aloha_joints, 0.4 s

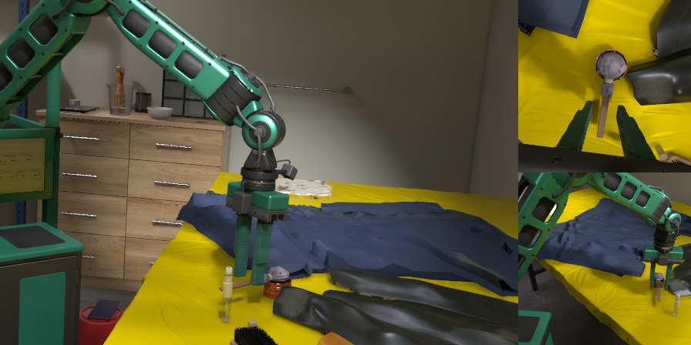R joints -38 35 3 95 6 50 129, 746 332 803, 0 -4 -100, 100 -6 0, 42. Camera 1672 -498 1220, -73 66 -17, 66 75 8
[-0.665, 0.618, 0.055, 1.660, 0.104, 0.877, 2.258, 0.33]

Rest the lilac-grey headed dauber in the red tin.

[-0.666, 0.544, 0.060, 1.608, 0.122, 1.003, 2.243, 0.33]
